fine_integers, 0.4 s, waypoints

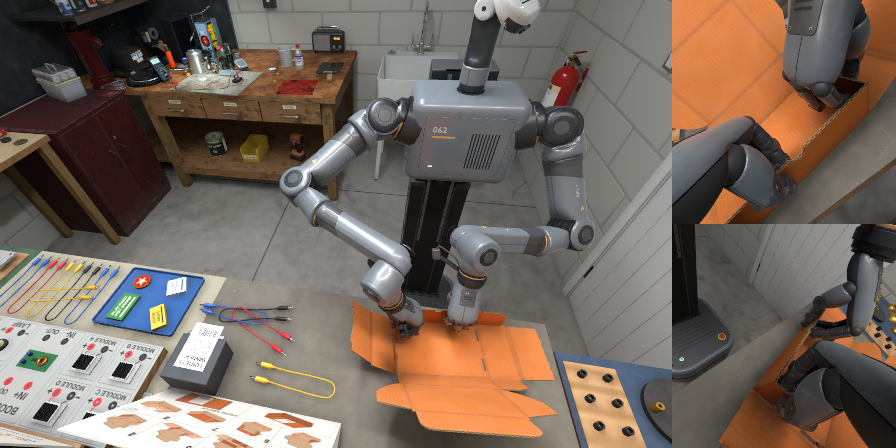R 487 -134 43, 5 -23 -97, -19 95 -24, 0, tips 17 41 123, 24 55 124, 6 55 123, -13 54 120. L 448 3 45, -24 -1 -97, -97 7 24, 0, tips 17 -37 123, 24 -52 124, 6 -50 124, -13 -46 120. Base. Camera 920 -189 831, -70 -15 -70, -16 99 -4
48711,-13421,4301,-3085,30754,-3662,0,1664,4094,12256,2419,5456,12359,560,5487,12298,-1321,5393,11992,44794,290,4550,20068,-21589,-2308,0,1719,-3698,12304,2392,-5179,12385,560,-4964,12372,-1250,-4624,12042,0,0,0

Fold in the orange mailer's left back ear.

48730,-13606,3134,-3072,30833,-3794,21,2210,7254,10496,2235,3549,11439,560,4693,11913,-1335,5060,11859,44628,351,4409,20014,-21558,-2389,164,1732,-3477,12308,2402,-5394,12329,560,-5226,12301,-1254,-4861,12014,0,0,0
